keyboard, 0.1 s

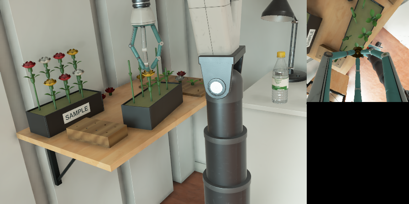R -49 289 1136, 0 100 0, 84 0 -54, 22, tips 0 -17 199, 15 9 199, -16 9 199. Base. Camera 498, -4 35 94, 99 10 0

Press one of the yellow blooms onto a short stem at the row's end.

> a1 f4 x1
